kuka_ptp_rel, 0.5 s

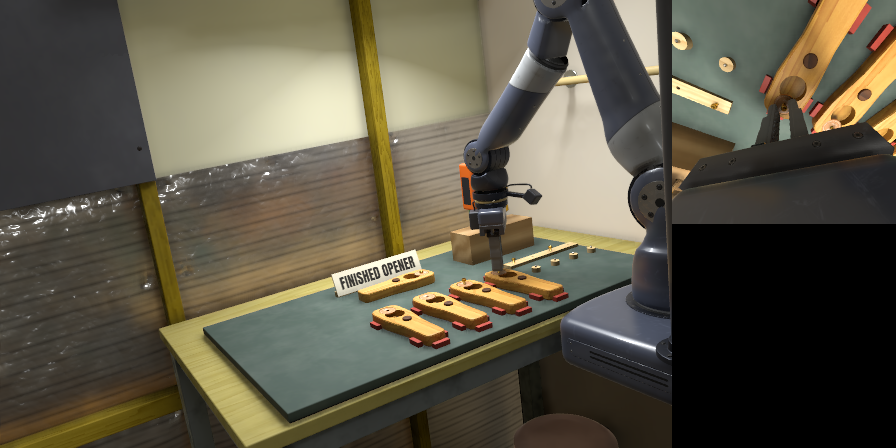R joints -11 29 108 0 43 -36, 413 67 57, 0 0 -100, -72 70 0, 16. Torso joints 519. Base. Camera -534 847 437, 89 -41 -20, -44 -88 -15

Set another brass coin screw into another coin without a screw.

PTP_REL {A1 5.24, A2 -2.54, A3 -1.78, A4 -0.06, A5 4.31, A6 -5.17}
GRIP(21.8)
